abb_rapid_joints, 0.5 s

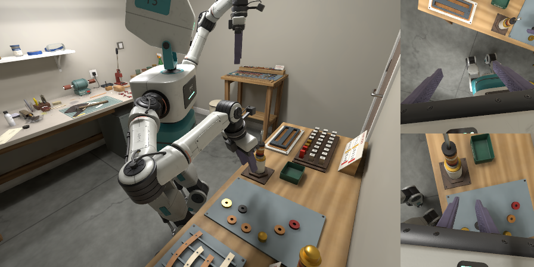R joints 70 69 -60 130 -94 82 16, 410 -218 128, 28 26 -92, 69 -73 0, 42. L joints 160 29 -116 87 147 -108 52, 337 160 439, 0 0 -100, 0 -100 0, 128. Torso joints 336. Base. Camera 389 -832 604, -22 85 -49, 97 22 -5
T_ROB_R: MoveAbsJ [69.8,69.4,-59.5,130.1,-94.0,81.7,15.5], vmax, fine, tool0;
T_ROB_R: g_MoveTo 41.7;
T_ROB_L: MoveAbsJ [159.6,29.1,-116.3,86.5,147.4,-107.5,52.3], vmax, fine, tool0;
T_ROB_L: g_MoveTo 128.0;
Set_torso [335.5];
Set_base [0.0,0.0,0.0];

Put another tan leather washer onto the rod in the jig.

T_ROB_R: MoveAbsJ [59.5,91.7,-61.9,134.8,-98.4,67.0,19.7], vmax, fine, tool0;
T_ROB_L: MoveAbsJ [159.6,29.0,-116.3,86.5,147.4,-107.5,52.3], vmax, fine, tool0;
Set_base [-0.2,0.0,0.0];
